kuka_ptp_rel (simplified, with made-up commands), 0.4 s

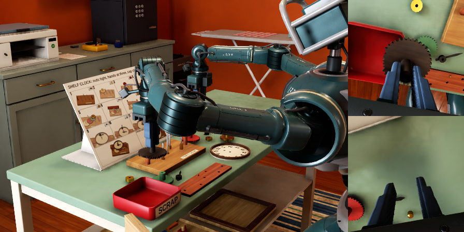R joints 102 42 -102 60 -81 91 -152, 580 -357 100, 0 0 -100, -19 -98 0, 31. L joints 110 47 -97 99 104 -95 43, 463 222 151, 1 0 -100, -15 -99 0, 17. Torso joints 256. Base. Camera -147 1251 604, 44 -84 -30, -89 -46 0

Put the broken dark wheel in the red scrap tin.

R: PTP_REL {A1 -0.06, A2 -0.02, A3 0.00, A4 -0.08, A5 0.01, A6 -0.04, A7 -0.06}
L: PTP_REL {A1 -0.79, A2 12.59, A3 -3.62, A4 6.61, A5 -3.77, A6 2.28, A7 -6.43}
L: GRIP(0.0)
